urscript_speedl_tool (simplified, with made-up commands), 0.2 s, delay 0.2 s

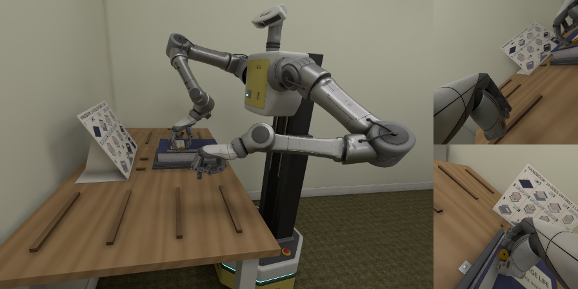R -147 333 955, 0 100 1, -95 0 -30, 33, tips 15 26 134, 25 75 135, 7 75 135, -11 44 71. L -35 317 628, -38 93 2, 92 38 -6, 0, tips 22 -47 87, 19 -52 134, 6 -47 80, -11 -43 72. Base. Camera 1180, 2 31 95, 100 -6 0

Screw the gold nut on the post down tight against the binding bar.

right: speedl(in_tool([0.002, 0.000, -0.001, 0.00, -0.01, -1.12]), a=5)
right: rq_move(174)
right: set_thumb([0.000, 0.000, 0.000])
right: set_index([0.000, 0.000, 0.000])
right: set_middle([0.000, 0.000, 0.000])
right: set_ring([0.000, 0.000, 0.000])
left: speedl(in_tool([0.001, -0.001, 0.000, 0.00, 0.00, 0.00]), a=5)
left: rq_move(255)
left: set_thumb([0.000, 0.000, 0.000])
left: set_index([0.000, 0.000, 0.000])
left: set_middle([0.000, 0.000, 0.000])
left: set_ring([0.000, 0.000, 0.000])
set_base([0.000, 0.000, 0.00])
